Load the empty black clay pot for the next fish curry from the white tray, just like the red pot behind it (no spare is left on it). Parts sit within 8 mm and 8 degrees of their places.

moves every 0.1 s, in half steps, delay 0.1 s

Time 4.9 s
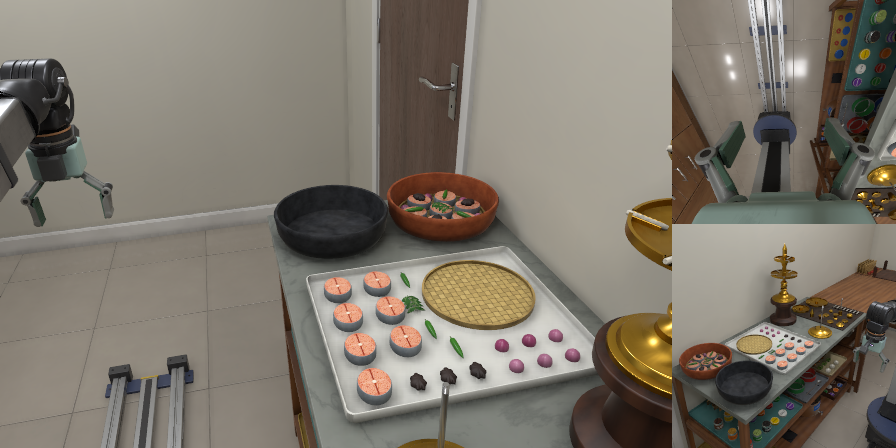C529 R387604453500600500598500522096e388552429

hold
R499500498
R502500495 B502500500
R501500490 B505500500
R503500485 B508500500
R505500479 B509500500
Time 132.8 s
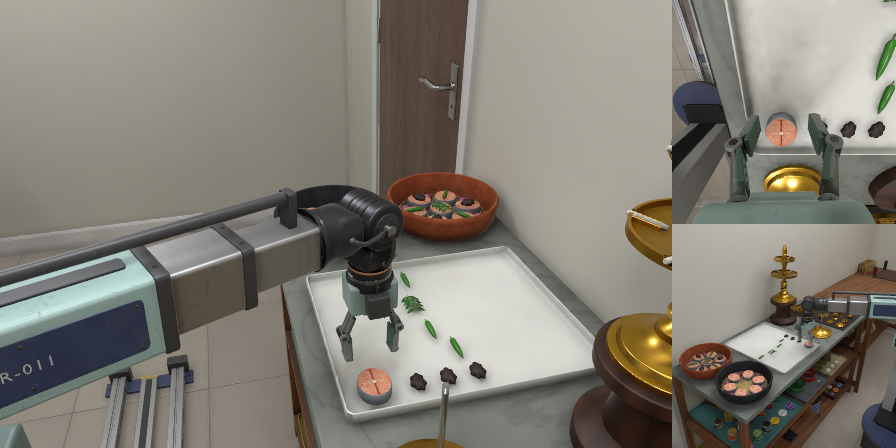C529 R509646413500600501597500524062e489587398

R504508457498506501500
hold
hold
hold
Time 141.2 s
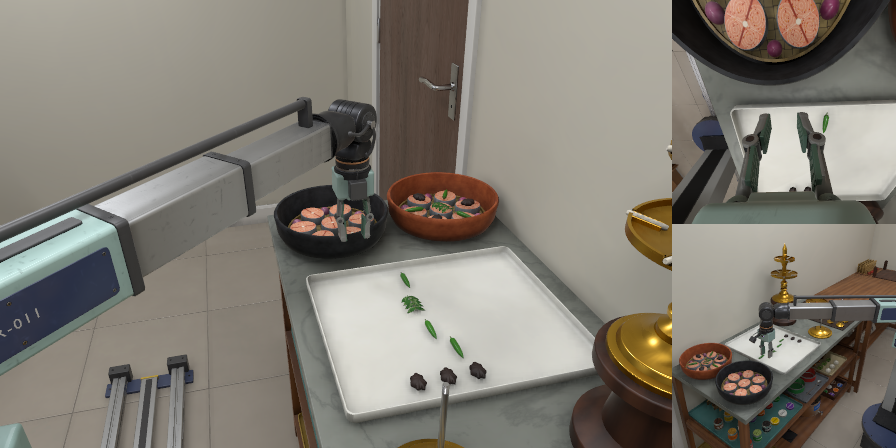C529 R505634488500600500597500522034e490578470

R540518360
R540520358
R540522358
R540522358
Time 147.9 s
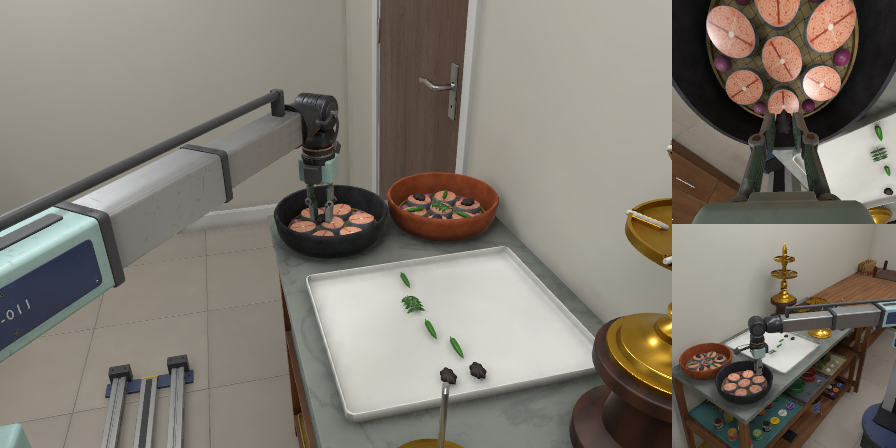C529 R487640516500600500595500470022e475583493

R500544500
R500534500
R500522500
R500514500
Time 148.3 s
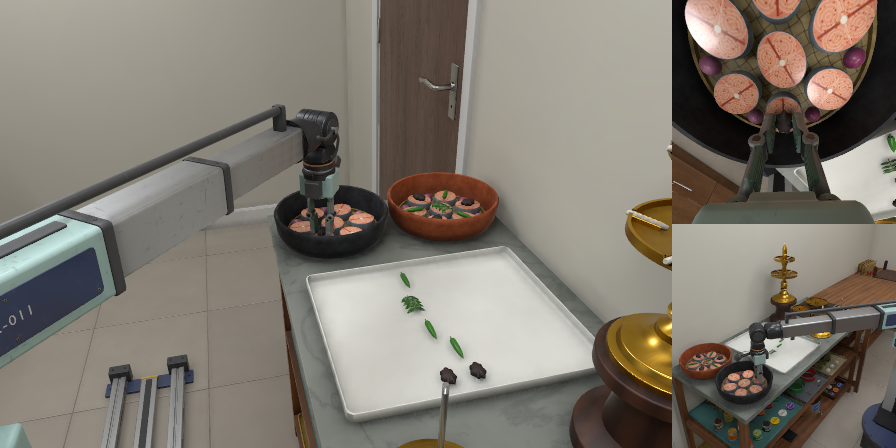C529 R487647516500600500595500470022e475588493

R500508500
R500504500500500500509
hold
hold
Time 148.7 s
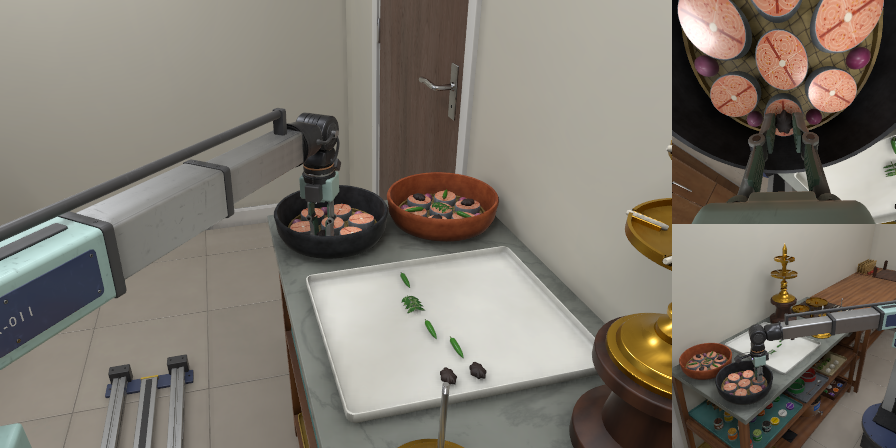C529 R487648516500600500595500470024e475589493

hold
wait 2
R500480500
R502462499
R504438491500502500500
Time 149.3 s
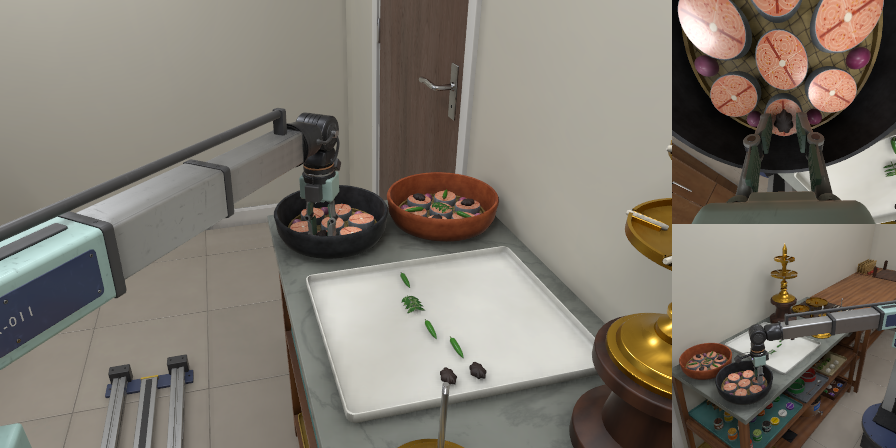C529 R487647516500600500595500470031e475589493

R513430477500504500500
R532440449500514500500
R550456423500526500503
R564478400500544500500
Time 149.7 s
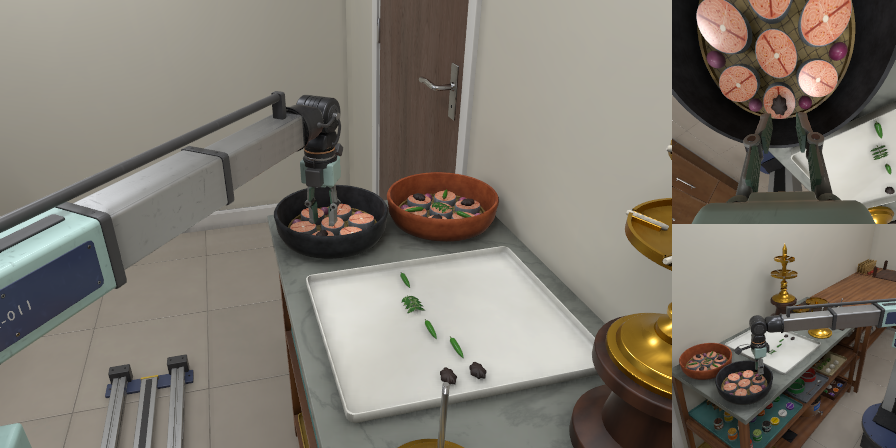C529 R489636511500600500594500466031e479578487

R572492389500558500500
R573500383500574500500
R575506382500584500500
R575510382500592500500
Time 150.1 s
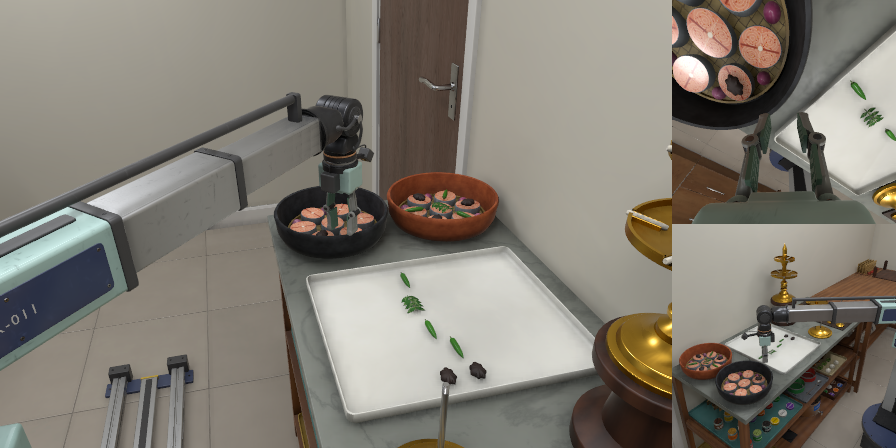C529 R500634495500600500581500441034e486577474

R575514382500594500500
R575516382500594500500
R573518383500594500500
R574518385500594500500
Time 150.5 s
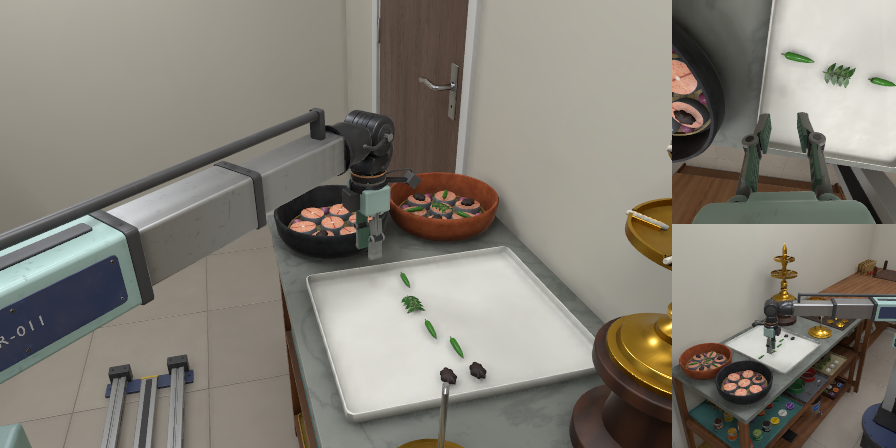C529 R512636476500600500540500408034e496579456

R574520385500594500500
R573518383499592498500
R573518383497592499500
R573518383498592501500
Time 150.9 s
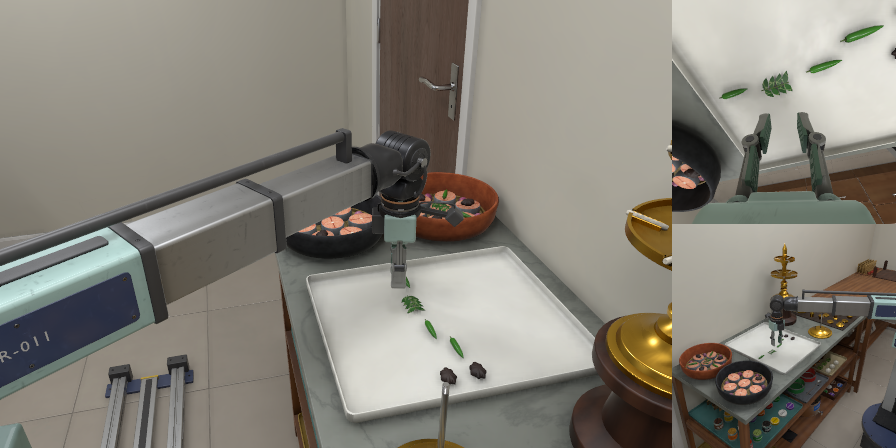C529 R524639456500600501487501401034e507582439

R574518385500594500500
R573518383500592500500
R573518383499590498500
R572518389499578498500
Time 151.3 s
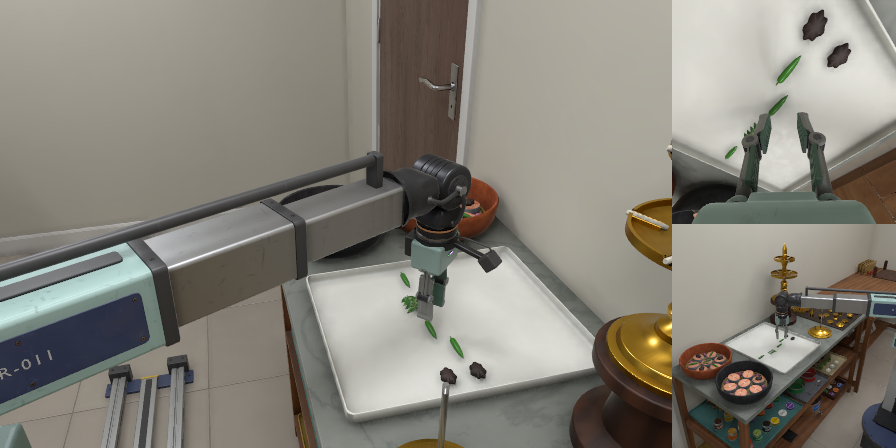C529 R538642435500600500434500425034e520585417

R565518397499566498500
R553512417500548500500
R538508439500532500500
R522504465500518500500
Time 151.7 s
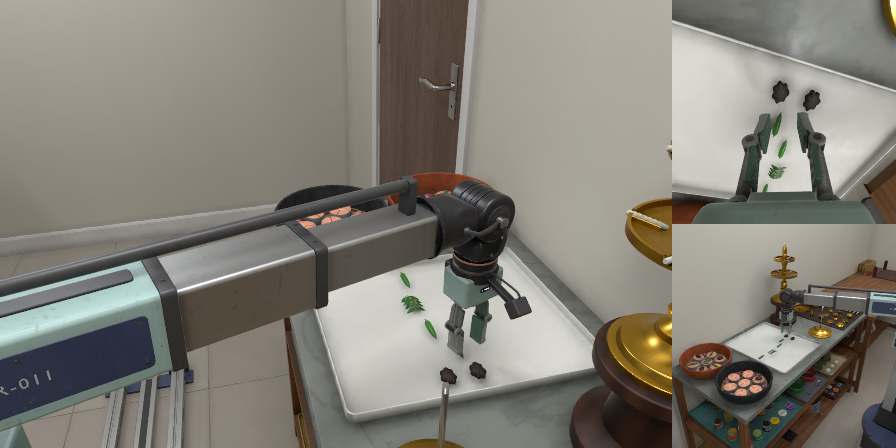C529 R548645420500600500412500452034e526587407

hold
hold
R502500499
hold
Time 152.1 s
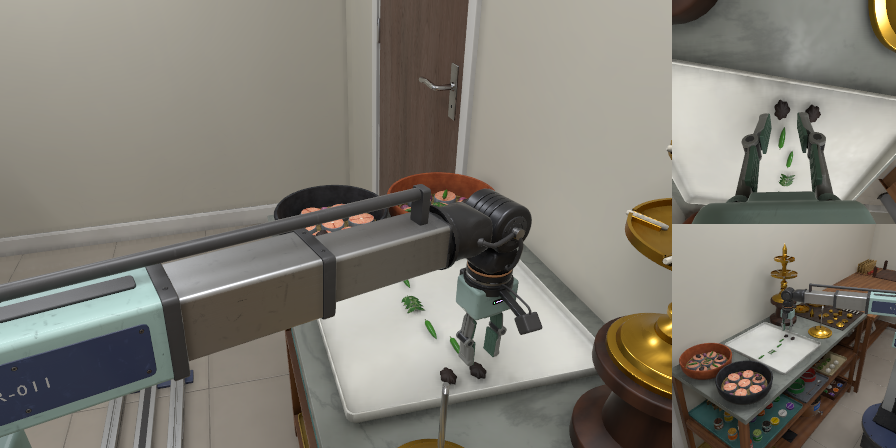C529 R551646415500600500409500459034e529587403

hold
R502520504500522500500
R504540507500540500500
R504550507500540500500
R502544504
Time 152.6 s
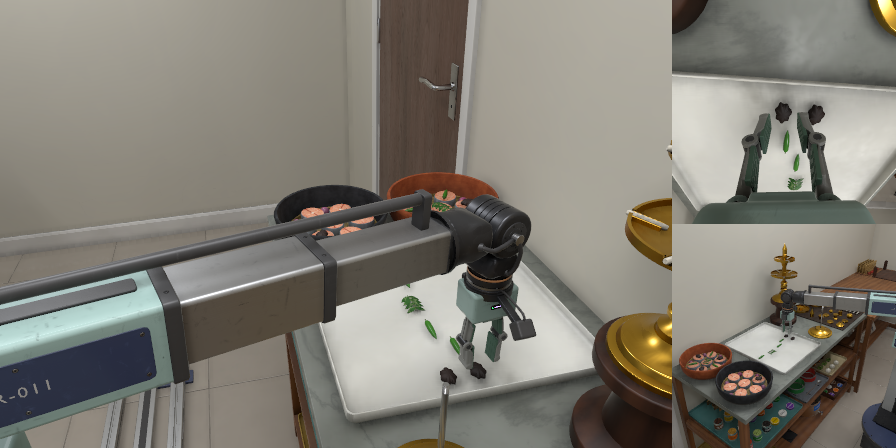C529 R551649416500600500404500471034e529589403

R500530500
R500520500
hold
R500506500500500500486
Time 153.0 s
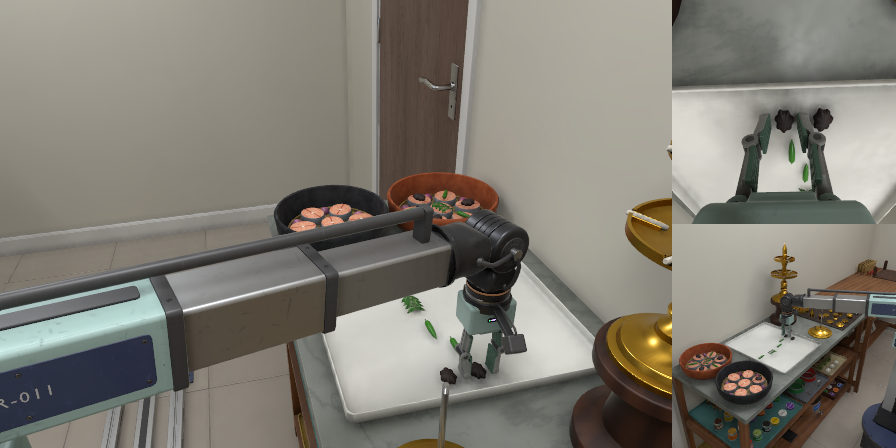C529 R551655416500600500403500478034e530595404

hold
R500500500
hold
hold
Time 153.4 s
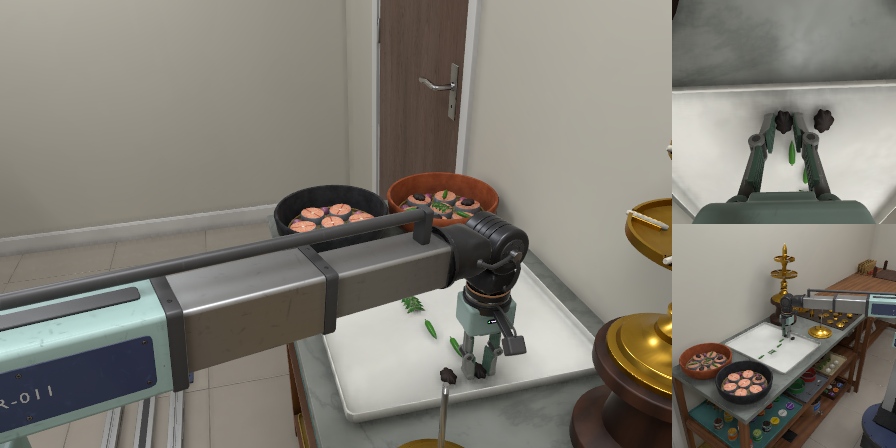C529 R551655416500600500403500478022e530595404

hold
R500500500500500500497
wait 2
R500480500
R499460503
R493438517500498500500
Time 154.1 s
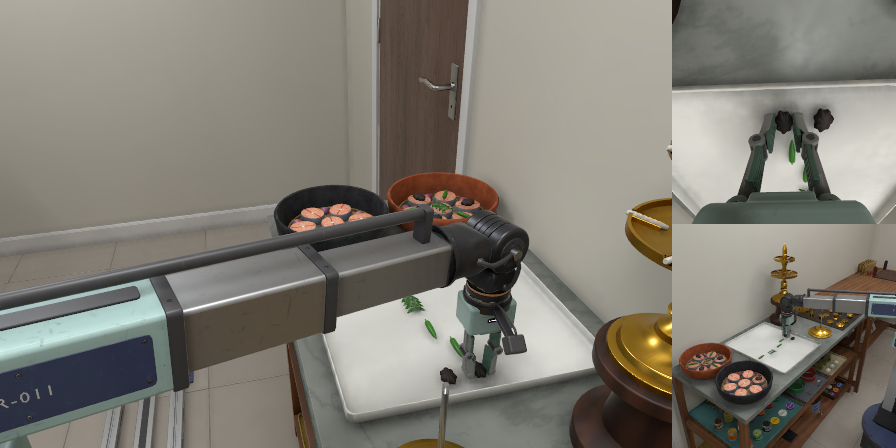C529 R551653416500600500403500478022e530595404

R485432540500494500500
R474440573500488500500
R463456604500478500500
R455470624500468500500
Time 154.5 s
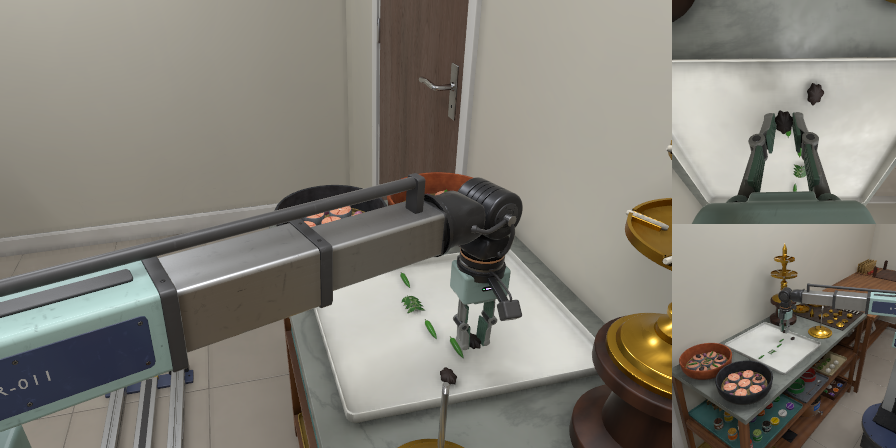C529 R549643424500600500404500474022e528586408

R451480633500458500500
R450484636500450500500
R451486637500444500500
R453486637500442500500
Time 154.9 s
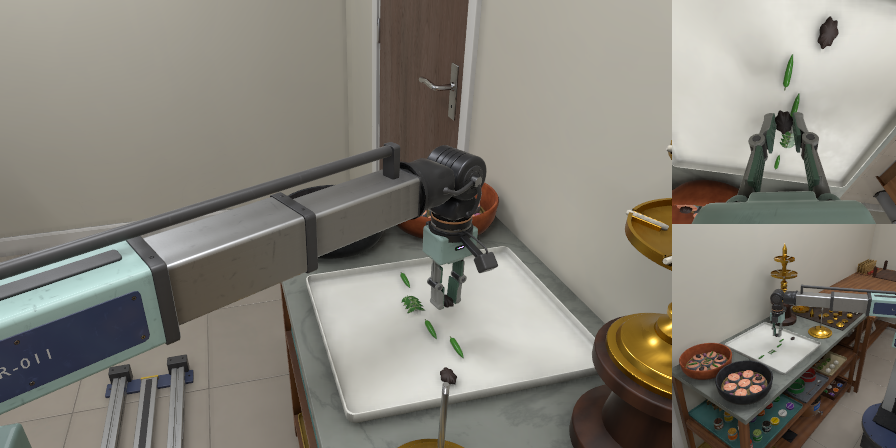C529 R541639445500600500413500451022e522582427

R452484635500440500500
R452484635500440500500
R450484636501440502500
R450486636501442502500
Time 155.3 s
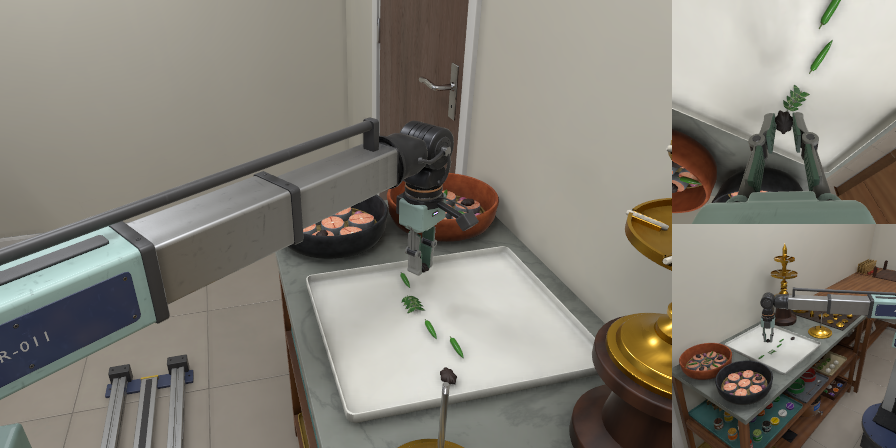C529 R533637468501600500434500425022e516580448

R450486636501442502500
R450486636500442500500
R452488635500440500500
R452492635500440500500
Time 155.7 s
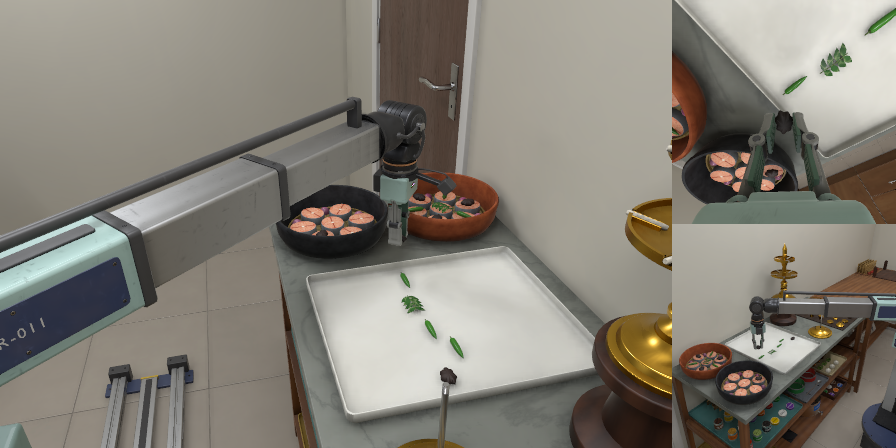C529 R525634490500600500463500407022e509578469

R452496635500440500500
R450500636500442500500
R450504636501446502500
R452506630501452502500
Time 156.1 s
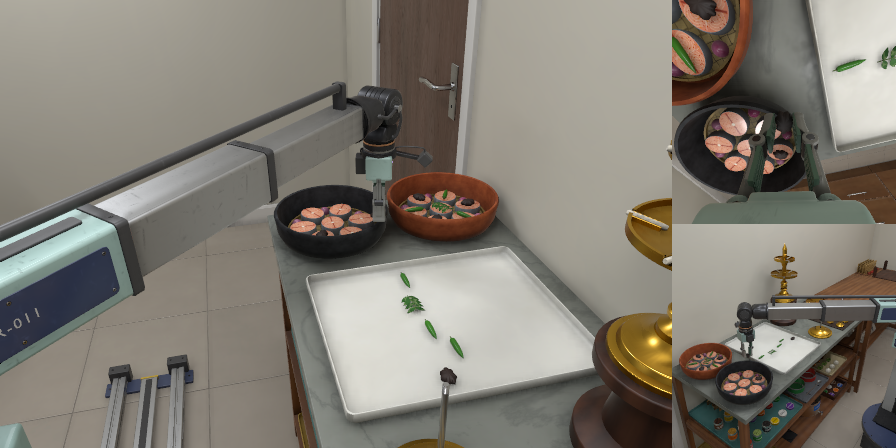C529 R516634516500600499500499400022e502577495

R456508621501460502500
R465506599502470499500
R475504572502480499500
R484502543
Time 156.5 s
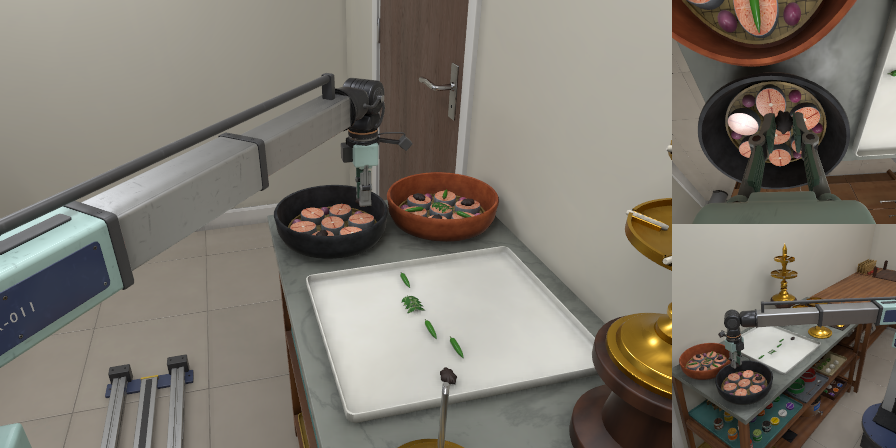C529 R510635532500600500519500402022e498578509

hold
hold
hold
hold
R500520500
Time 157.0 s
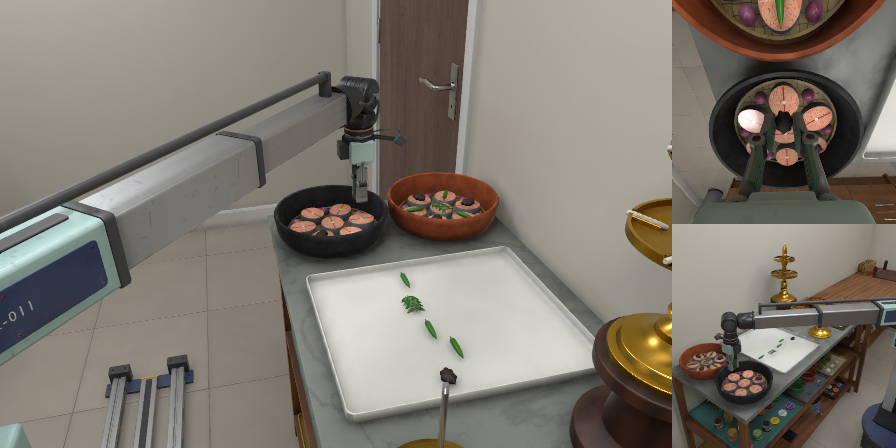C529 R508635536500600500522500402022e496578514

R500540500
R500556500
R500556500
R500544500
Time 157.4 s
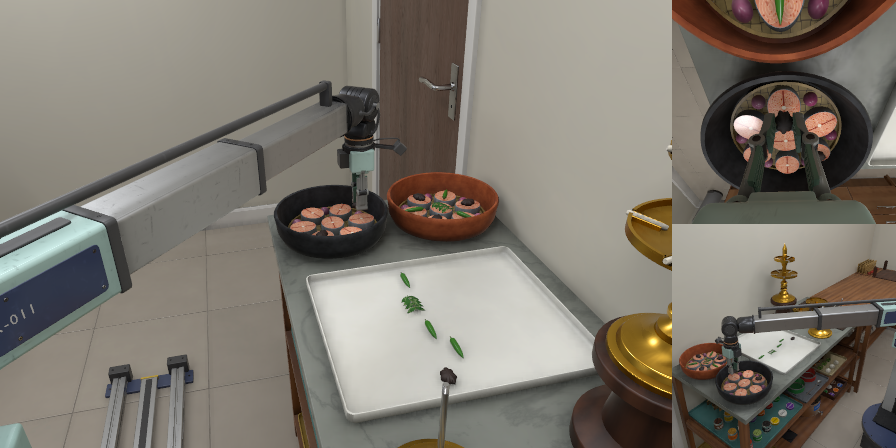C529 R508641536500600500522500402022e496583514

R500534500
R500524500
R500514500
R500506500
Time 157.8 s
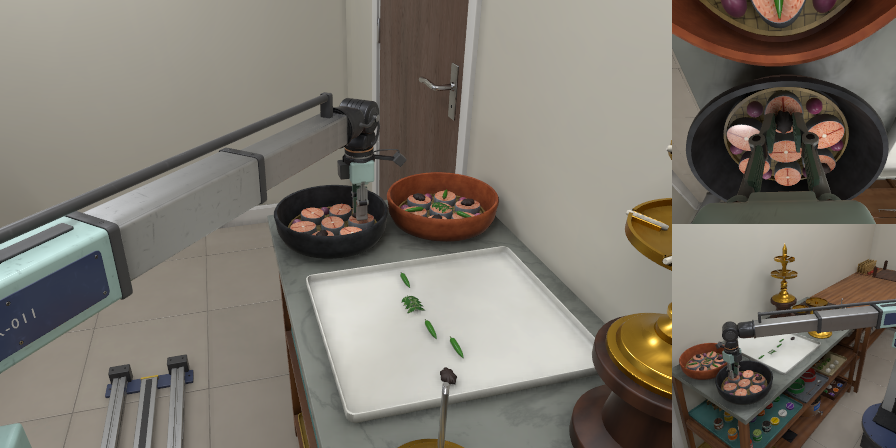C529 R508647536500600500522500402022e496589514

R500502500500500500509
hold
hold
hold
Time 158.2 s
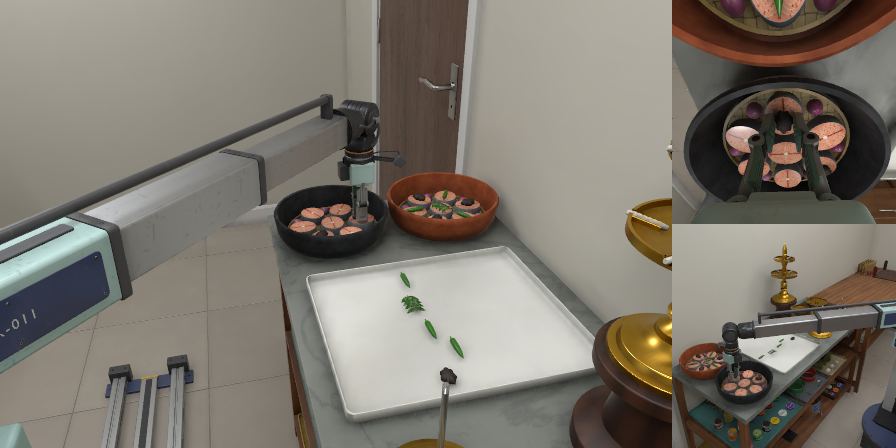C529 R508648536500600500522500402031e496589514

hold
hold
R500480500
R501458497
R502436487500498500500
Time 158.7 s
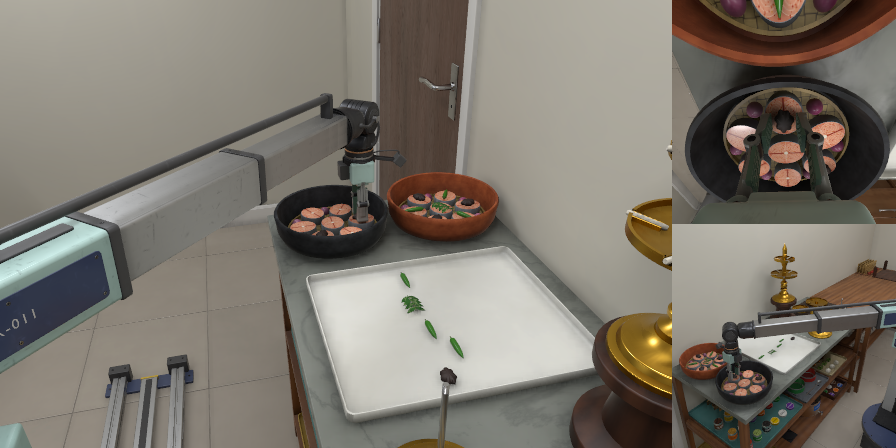C529 R508645536500600500522500402031e496587514

R506430469500496500503
R515442435500490500500
R524458401500482500500
R532478374500470500500
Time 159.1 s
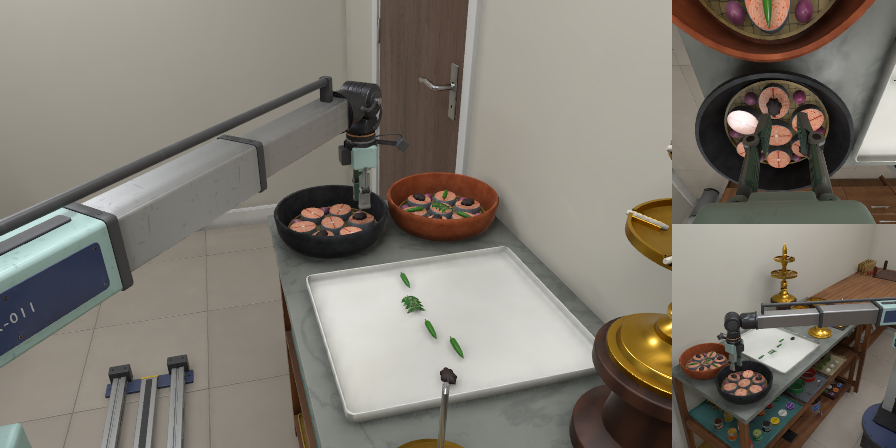C529 R510636530500600500525500403034e496579510

R533490364500460500500
R535498358500450500500
R535504358498444501500
R535508358498442501500
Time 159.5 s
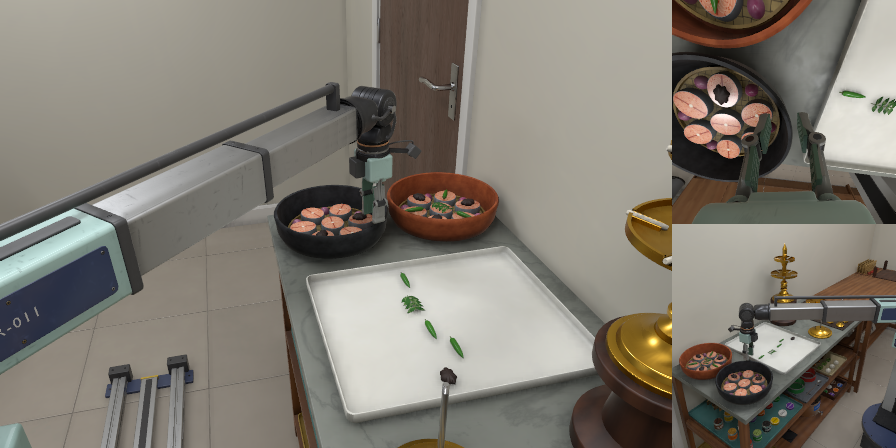C529 R515634507500600501546500411034e500577489

R536512360498440501500
R535514358499440498500
R535516358499440498500
R535518358499440498500
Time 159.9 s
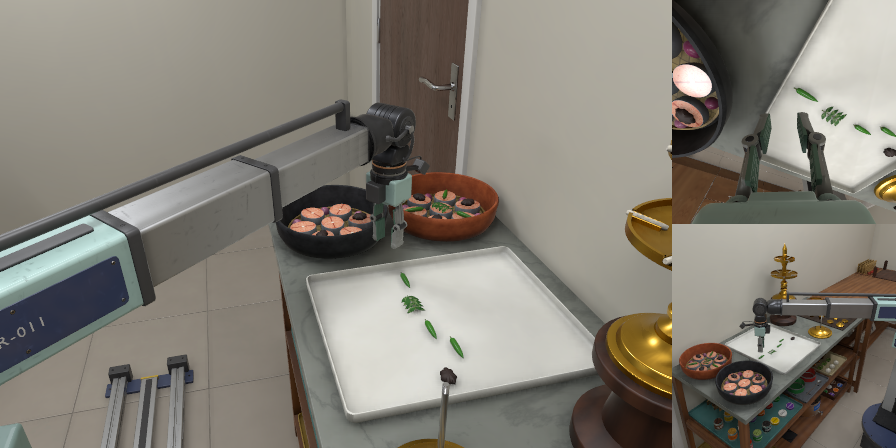C529 R521636484500600500573500432034e505578467

R534520361500440500500
R535522358498440501500
R535520358498440501500
R535520358497438499500
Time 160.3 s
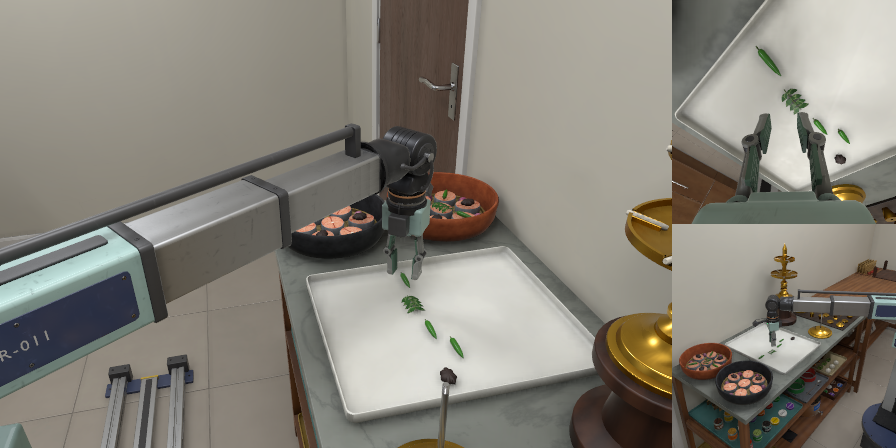C529 R528639457500600500594500465034e510582440

R534518361500438500500
R534520361500440500500
R534520361500442500500
R533520364499450498500
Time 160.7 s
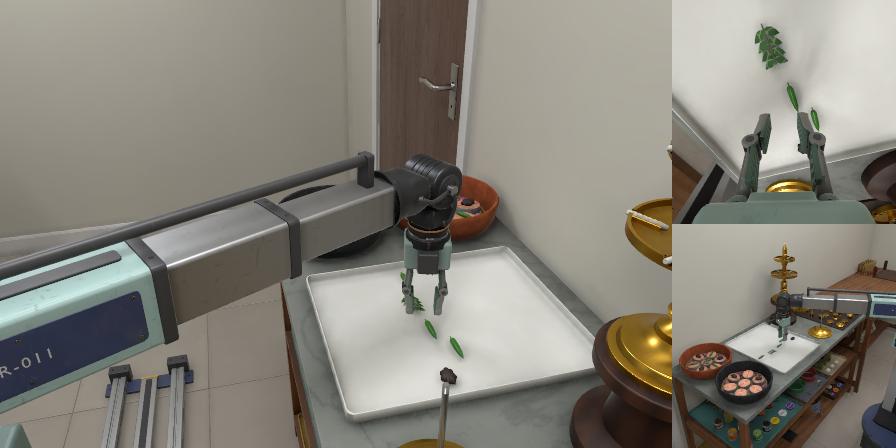C529 R533642437500600500600500495034e513584424

R532518374499458498500
R525514398499470498500
R518510424498478501500
R510506456
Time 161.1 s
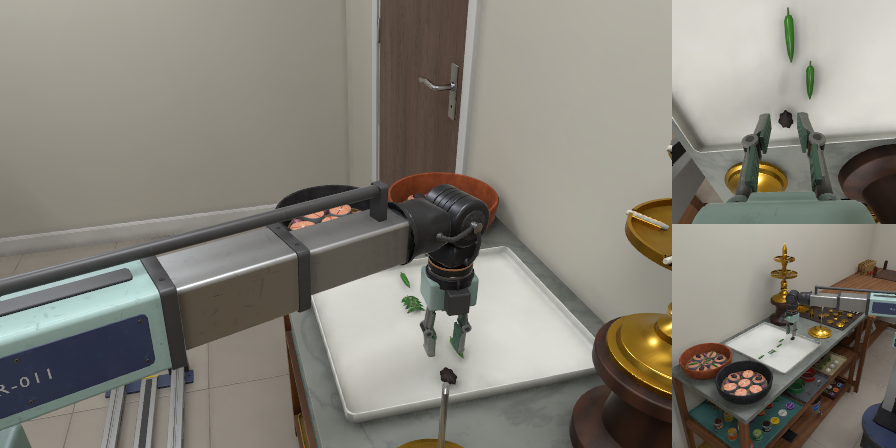C529 R538645416500600500598500519034e517587402

hold
hold
hold
hold
R501520502
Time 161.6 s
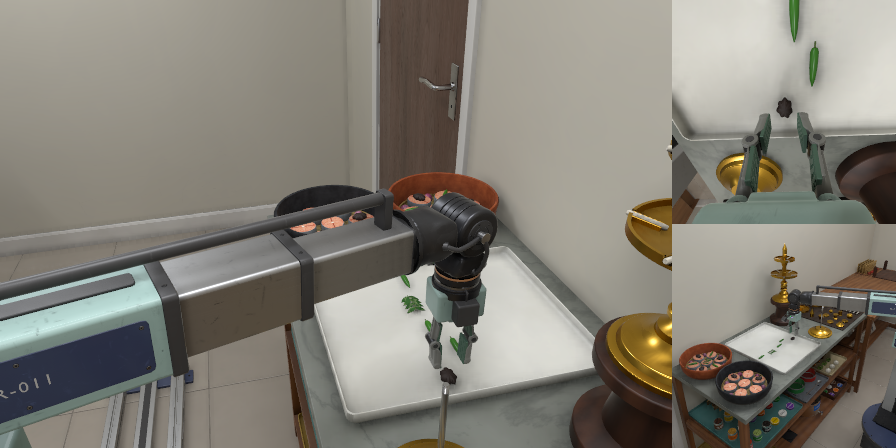C529 R539646413500600500598500521034e517587400

R502538504
R502548504
R501542502
R500530500
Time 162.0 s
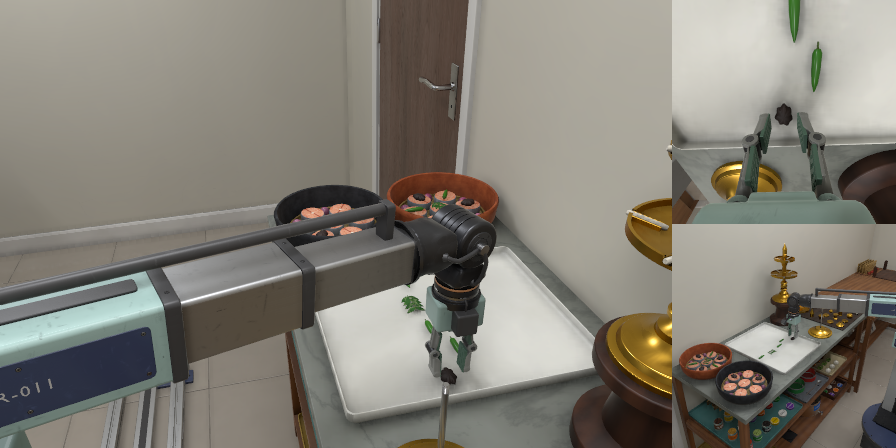C529 R539651414500600500598500521034e518591401

R500520500
hold
hold
hold
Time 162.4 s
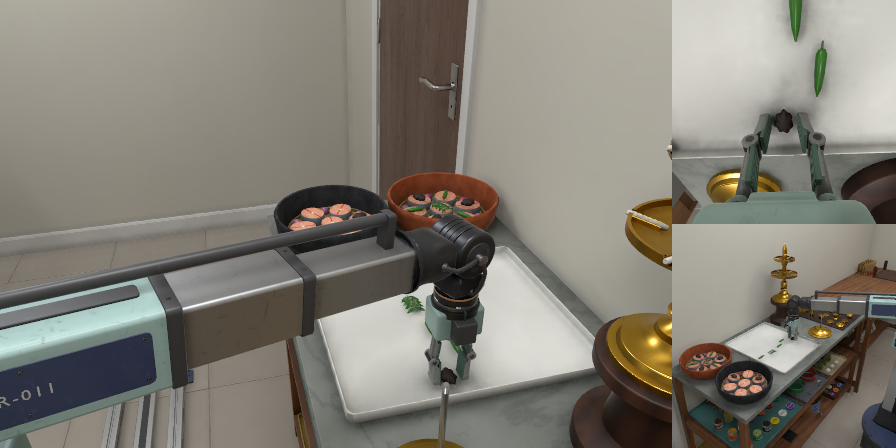C529 R539655414500600500598500521034e518595401

R500500500500498500486
hold
hold
hold
hold
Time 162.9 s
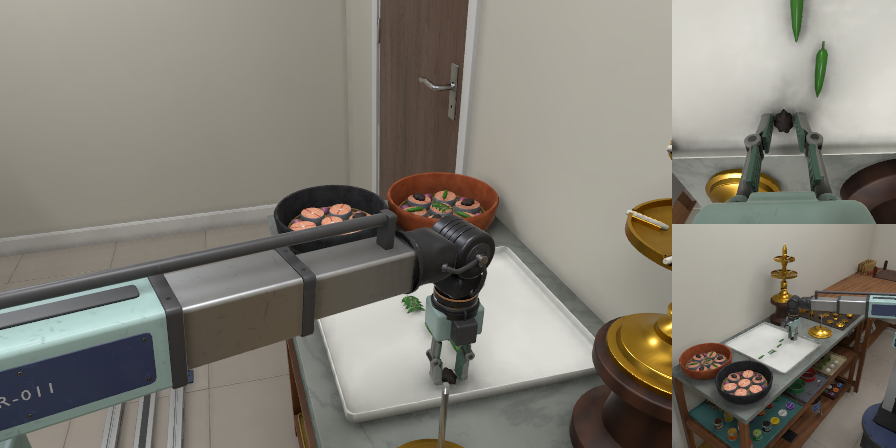C529 R539655414500600500598500522023e518595401

hold
R500500500500500500497
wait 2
R500480500
R499458503
R492436518502504499500
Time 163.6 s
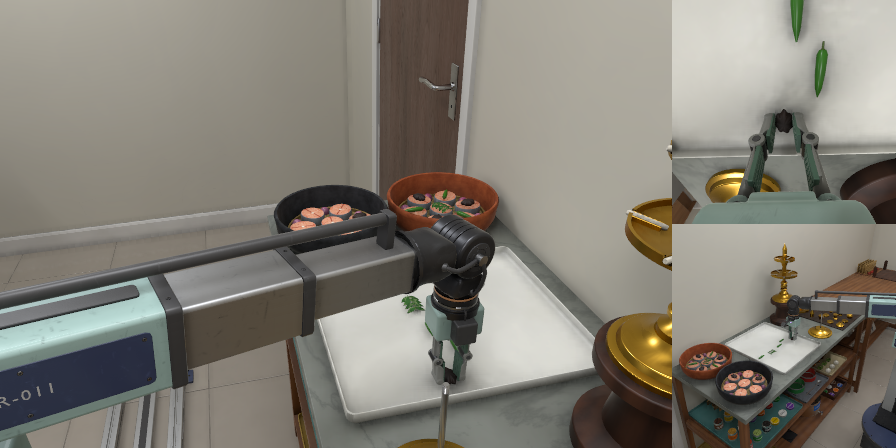C529 R539654414500600500597500522022e518595401

R482432542500508500500
R466440575500518500500
R452458605500530500500
R445470625500546500500
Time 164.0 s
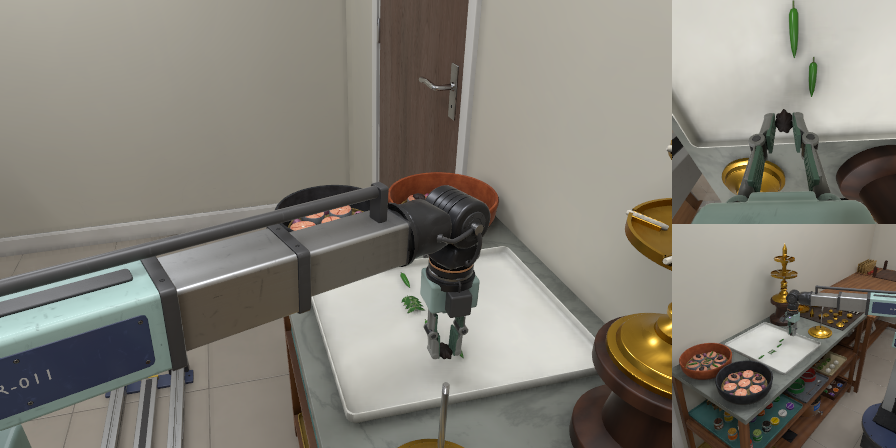C529 R537644419500600500598500518022e516586406

R440480632500562500500
R441482634500574500500
R439484635500584500500
R439484635502588499500
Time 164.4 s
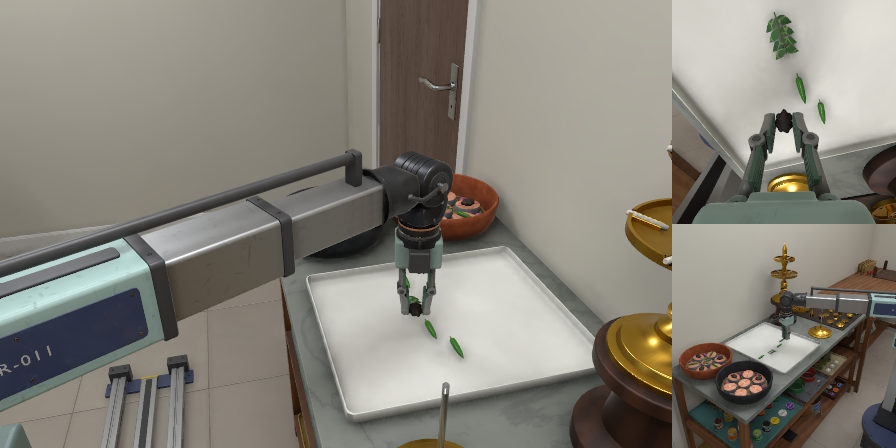C529 R527639440500600500599500487022e508582424

R439484635502592499500
R439484635502592499500
R439484635501592502500
R439484635501592502500
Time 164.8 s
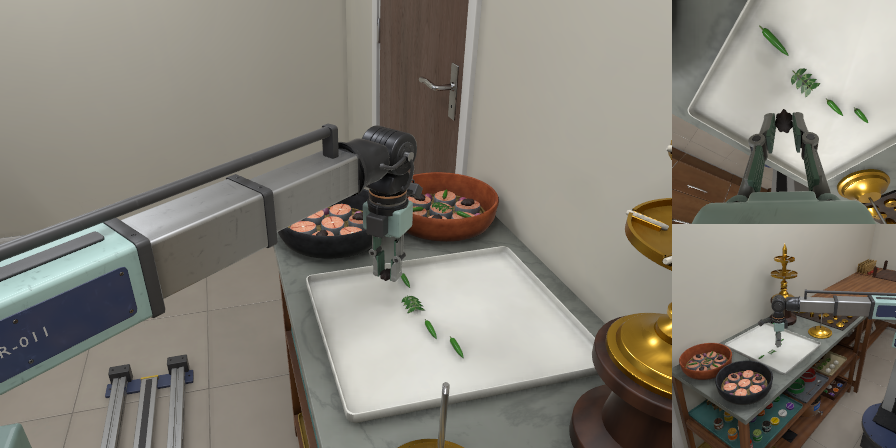C529 R517637463501600500580499440022e500580444

R441484634501592502500
R441488634502592499500
R439492635502592499500
R439496635502592499500
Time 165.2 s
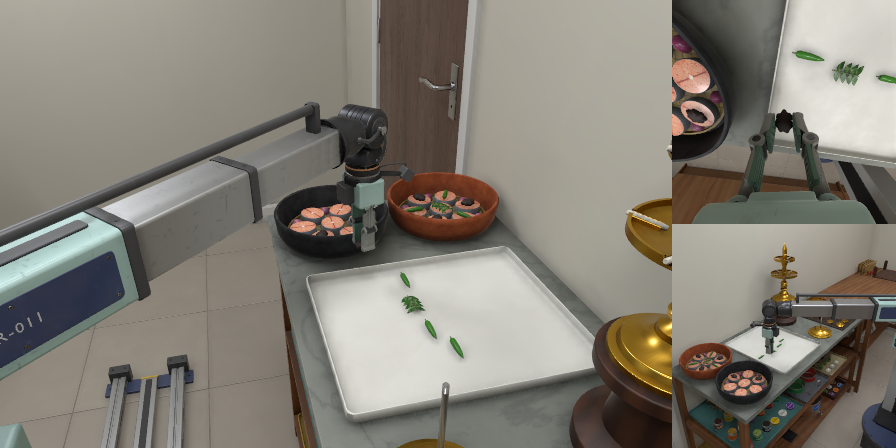C529 R507634485500600499540499408022e492577465

R439498635503592501500
R441502634501592502500
R439504635501592502500
R439506635500590500500
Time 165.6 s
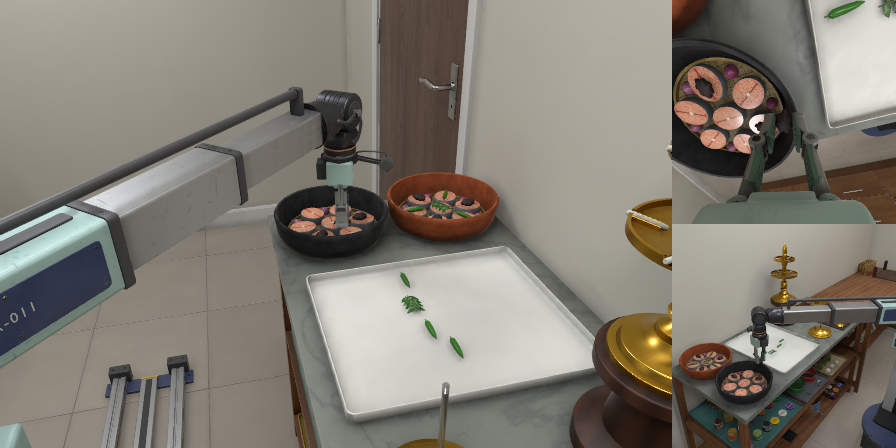C529 R497634507500600500488500401022e484577486

R438504633502584499500
R440504630502572499500
R446504622502560499500
R456504599500544500500
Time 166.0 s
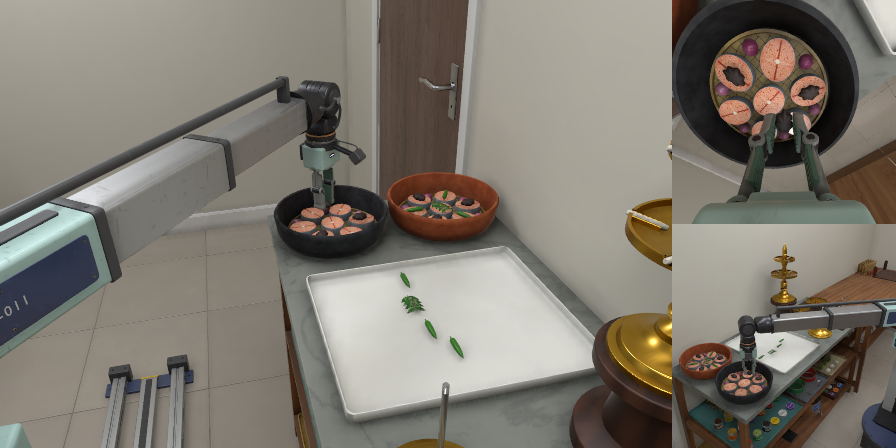C529 R487634530500600500443500418022e476578507

R466504573500530500500
R482502542
hold
R498500505
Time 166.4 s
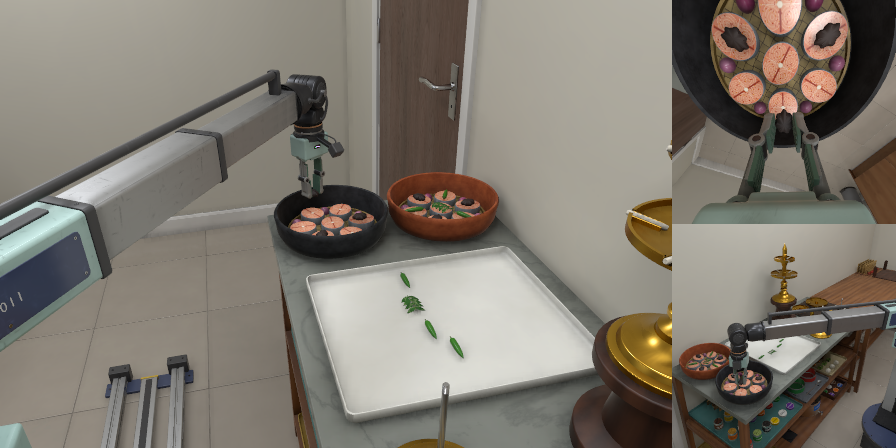C529 R480635544501600499427500431022e471578521

hold
hold
R498520501
R497540499
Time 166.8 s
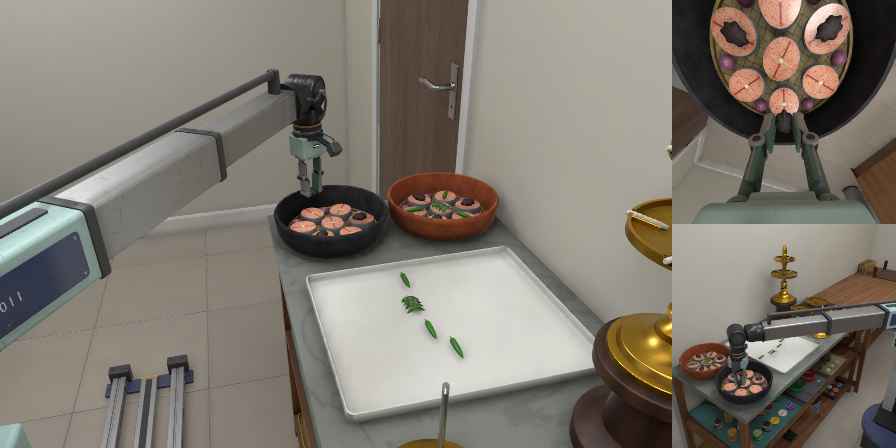C529 R480635544501600500427500432022e470579522

R497554499
R500556500
R500544500
R500534500
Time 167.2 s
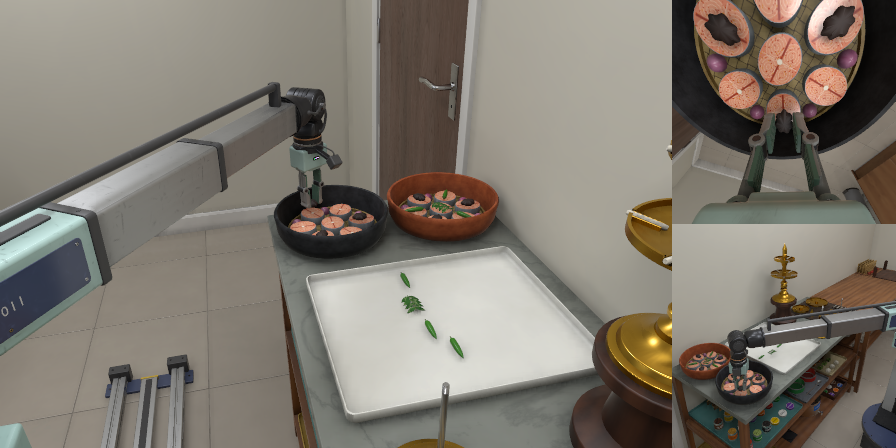C529 R480643544500600500427500432022e470585521

R500524500
R500514500
R500508500
R500502500500500500509
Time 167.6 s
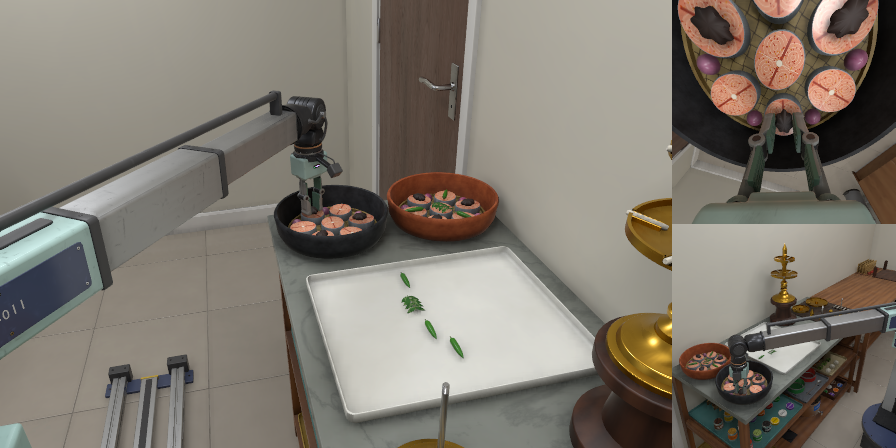C529 R480647544500600500427500432022e470589522

hold
hold
hold
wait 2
R500482500
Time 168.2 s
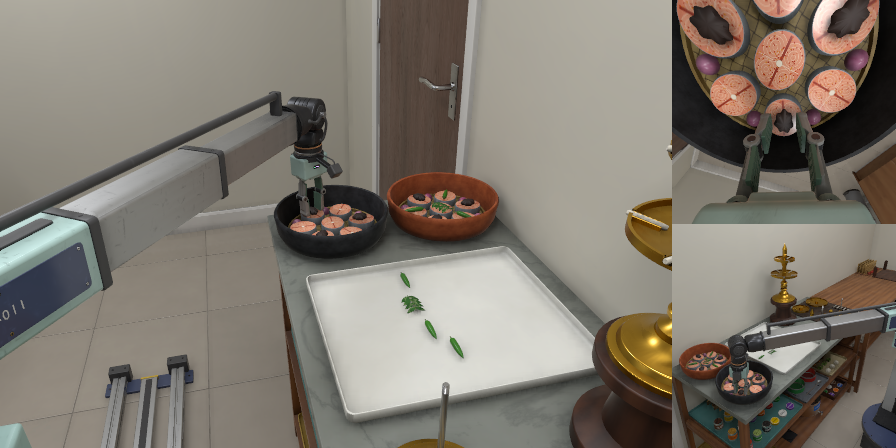C529 R480647544500600500427500432031e470589521

R502464499
R507442492
R515434481500502500500
R534440457500506500500
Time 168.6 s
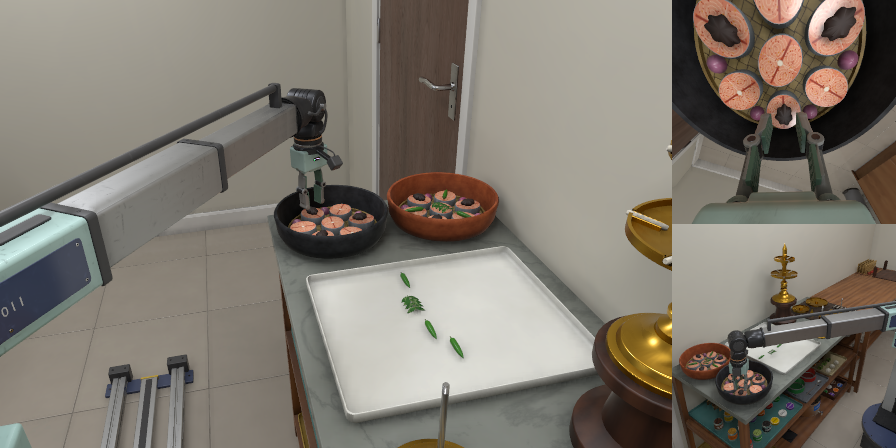C529 R480641544501600500427500432031e470585521

R553454430501510502490
R569474408501518502500
R577490399500522500500
R582496395500526500500
